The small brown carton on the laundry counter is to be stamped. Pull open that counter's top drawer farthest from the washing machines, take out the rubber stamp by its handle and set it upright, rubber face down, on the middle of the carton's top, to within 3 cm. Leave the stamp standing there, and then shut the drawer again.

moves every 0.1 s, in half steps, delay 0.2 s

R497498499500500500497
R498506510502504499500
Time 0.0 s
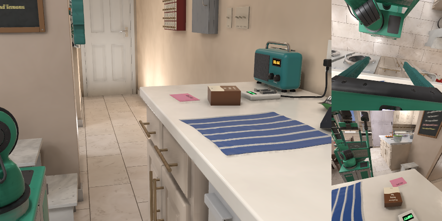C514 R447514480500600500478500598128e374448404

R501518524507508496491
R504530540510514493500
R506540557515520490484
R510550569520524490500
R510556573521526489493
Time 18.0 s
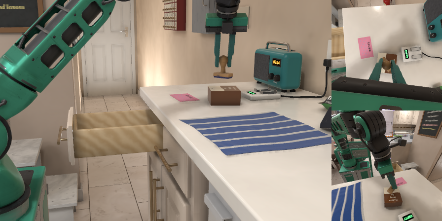C514 R550539559502594534600500496030e468473467

R496498500
hold
R497500499
R497512499
R500524500
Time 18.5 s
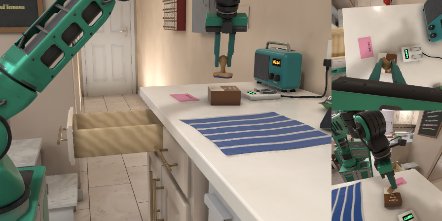C514 R550539559502594534600500496030e468473467

R501532502502500499500
R501532502
R500528500
R500520500500500500525
R499510498
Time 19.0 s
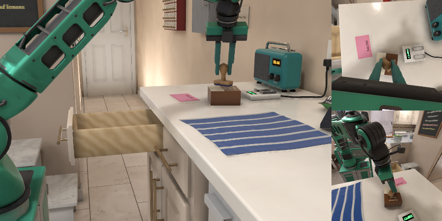C514 R550548560502594534600500496030e469474466

R497502499
hold
hold
hold
R497476495
R496452488
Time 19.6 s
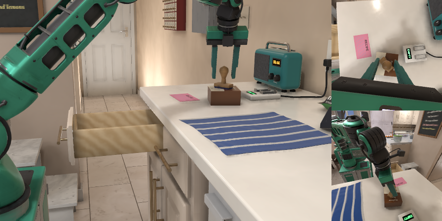C514 R551549560502594534600500496055e470474466

R496428482
R490414480500500500497
R466418481498500496500
R437436487498500492500
R412470495497498490495
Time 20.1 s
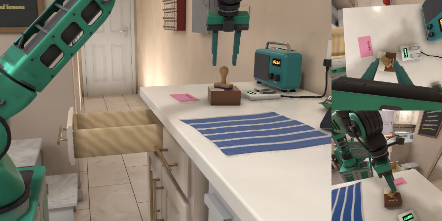C514 R549533556502594534600499496055e465469464

R398502497496498488492e428452491
R392518503496498487500e422456496
R394516502496498487495
R392518503494498487500
R394516502494500487496
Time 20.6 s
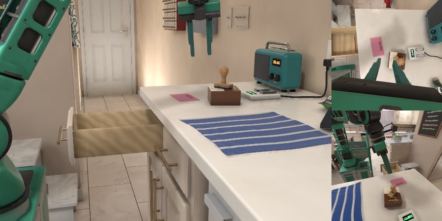C514 R525530555512594532599488497039e440453457

R392518503496498487500
R394518502496498487496
R394518504494498487500
R393516504494498487495
R391518505496498487500
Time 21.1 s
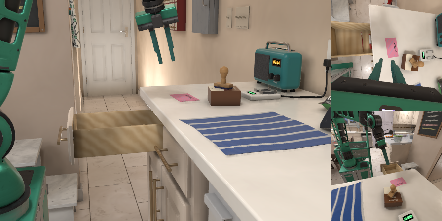C514 R496536556523593528597476499031e418446452

R394516504496498487496
R394518504494498487500
R394518502494500487496
R392518503494498487500
R391518505496498487495
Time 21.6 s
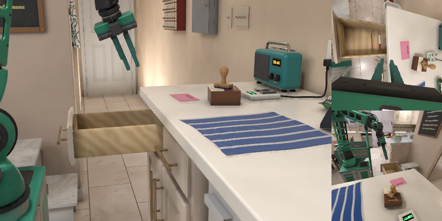C514 R468541557534591525593464502018e406444449

R393518504496498487500
R394518504494498487497
R395520505494500487500
R394522506494500487500
R395528505496498487500
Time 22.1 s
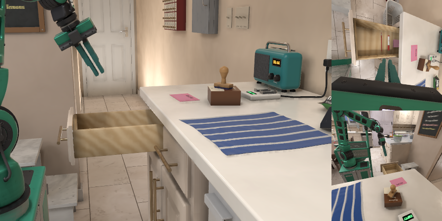C514 R440546557545587522588453506010e402444454

R399536508495498485490
R406550513495498485500
R414564516493498486500
R430574517494500483500
R442586522494498483500e455552603
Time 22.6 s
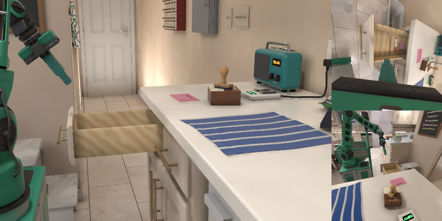C514 R413557560556581519581442509000e398451477

R458594523495498485500e441552583
R469598522496498487500e449558581
R484598521496498488500e464560576
R495592521497498490500e470556564
R508572516e489540546
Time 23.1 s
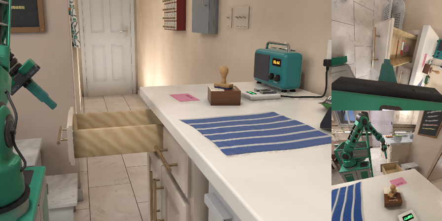C514 R401582565566573516572432514000e382468502

R519554511
R515526504500500500500
hold
hold
hold
